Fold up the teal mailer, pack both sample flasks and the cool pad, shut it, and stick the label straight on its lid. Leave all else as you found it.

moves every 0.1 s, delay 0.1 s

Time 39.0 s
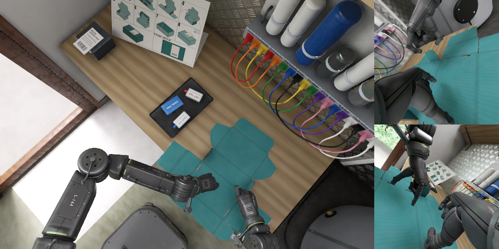C578 R540746232493593535475464590029t513511590i513567591m505537562r492534556l482533550e550704123 L515756243500600500401500486058t513509603i513414605m505463562r492466555l482467551e419703259

R435509462504510502500 L520495519500523499500
R437511462504511502500 L520496519500523499500
R439512462504512501500 L519496518500522499500
R440513463504512501500 L514497513500516499500
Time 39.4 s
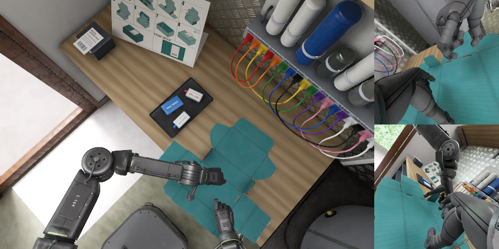C578 R520749221495592539486461591029t513511590i513567591m505537562r492534556l482533550e546714111 L521755248499600500400499510061t512511603i513412604m505463562r492466555l482467551e425700259

R444512465504511501500
R459508474503509500500
hold
hold
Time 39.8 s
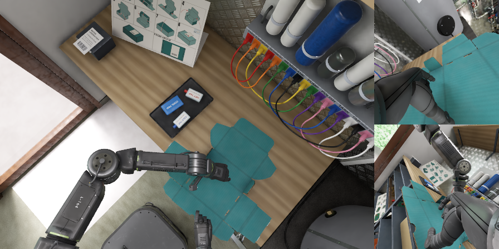C578 R503753210498590543497457590029t513511590i513567591m505537562r492534556l482533550e534728101 L525754252500600500403500523061t512511603i513411604m505463562r492466555l482467551e429700258

R497501498
hold
hold
hold
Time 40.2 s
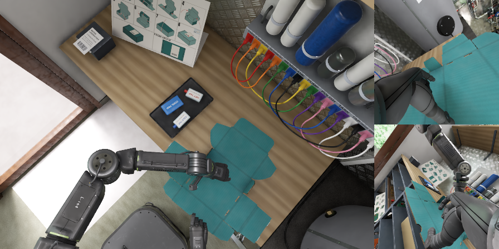C578 R501754209500590543499457590029t513511590i513567591m505537562r492534556l482533550e531730100 L525754252500600500403500524061t512511603i513411604m505463562r492466555l482467551e429700258

Li501500500m500500503
Li504499500m499496519
Li506499500m499480535
Li506499500m501454536
Li502501500m502457522
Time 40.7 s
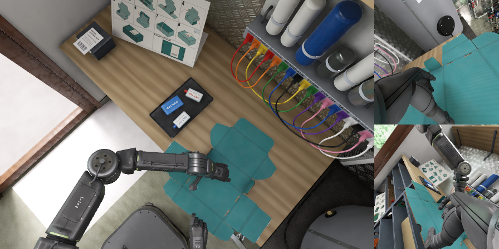C578 R501754209500590543499457590029t513511590i513567591m505537562r492534556l482533550e531730100 L525754252500600500403500524066t512511603i518410604m505453591r492466555l482467551e429700258

Li501501500m500467506
hold
Lm500493500
hold
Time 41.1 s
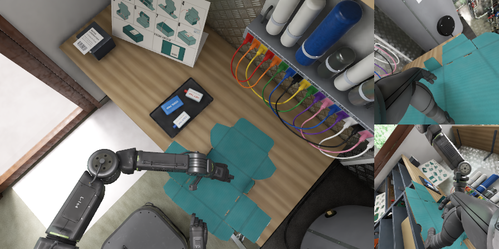C578 R501754209500590543499457590029t513511590i513567591m505537562r492534556l482533550e531730100 L525754252500600500403500524081t512511603i519411604m505413605r492466555l482467551e429700258

hold
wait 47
R502512501500494500500 L495513503500496500500
R505524501500490500500 L491526507500492500500
R505534501500490500500 L490532508500491500500
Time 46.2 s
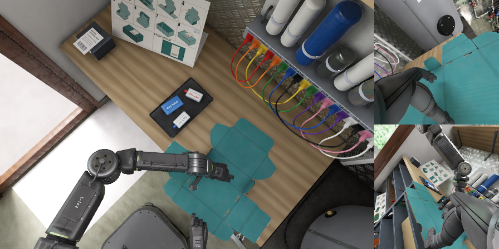C578 R501755209499590543497457590029t513511590i513567591m505537562r492534556l482533550e531730100 L524756252500600500402500522081t512511603i520411604m505410605r492466555l482467551e429700258

R504537500 L492529506
R501532499 L495521503
R500525500 L497516501
R505515506 L498510500
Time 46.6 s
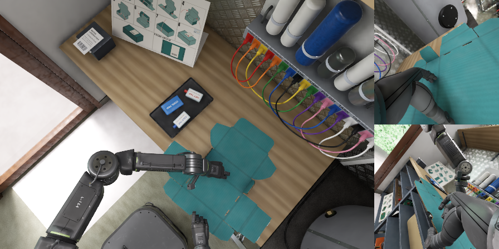C578 R502766209495590543490457590029t513511590i513567591m505537562r492534556l482533550e532729099 L522764254500600500401500516081t512511603i520411604m506410605r492466555l482467551e427704257

R510508513
R515503518
R515498519
R511490514 Lm499502502
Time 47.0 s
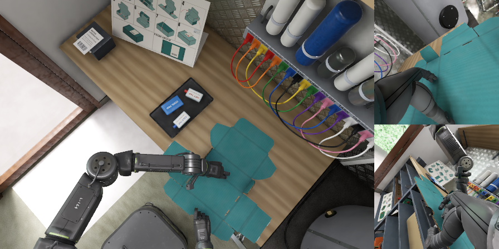C578 R505769213495590543490457590029t513511590i513567591m505537562r492534556l482533550e532730102 L522764254502600500401502515081t513511603i520411604m506410604r492466555l482467551e426705257

R506480508
R505473507497500500500t499500500
R506470510493500499500 Lm499502502
R510470515490500499500t497502500 Lm500502502
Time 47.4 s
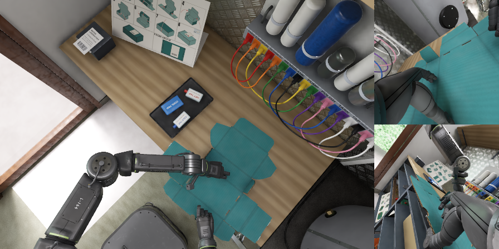C578 R507763215496591542490458590030t515510591i513567591m505537562r492534556l482533550e535728105 L522764254502600500401502515081t512511603i520411604m505410605r492466555l482467551e427705257

R513473519488500499500 L498509500500500502500
R516477524487499498500t495503499 Lt502498501m502502502
R519483528488499498500t495504499 Lt503498501
R520489530490499499500t494504498 Lt504498500
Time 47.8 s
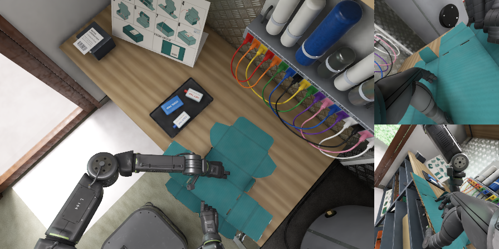C578 R511756220497595531490469594030t515509591i513567591m505537562r492534556l482533550e541722113 L522764254502600501401502515081t511510603i520411604m503409605r492466555l482467551e427705256

R521495529t495504499e509483532 Lm503504502
R520501526t495503499 Lt503500500e503499500
R519505524 Lt503500500
R516508519 Lt503500500m502505502
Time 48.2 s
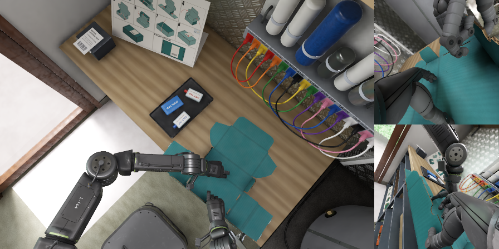C578 R517754228497597524490475596028t512512590i513567591m505537562r492534556l482533550e544716123 L522764255503600501401503515081t512510603i520411604m505409605r492466555l482467551e426705257

R512510514500500499500 Lt504500500
R508511509
R505513505t498501500 Lt504499500m502506502
R503513503t498500500 Lt504499500
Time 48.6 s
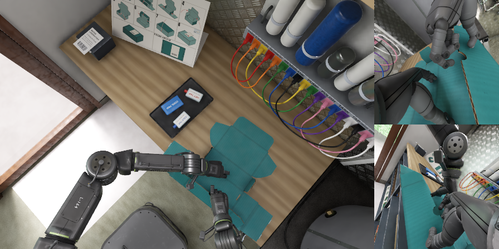C578 R520757233498597524490476596027t512513590i513567591m505537562r492534556l482533550e544716128 L522764255503600501401503515081t513510603i520411604m505409605r492466555l482467551e426704257

R502514501 Lt504498500
R501514500t500498500 Lt504497500m503507501
R501515500t500497501 Lt502497500
Lt498497500m503508502
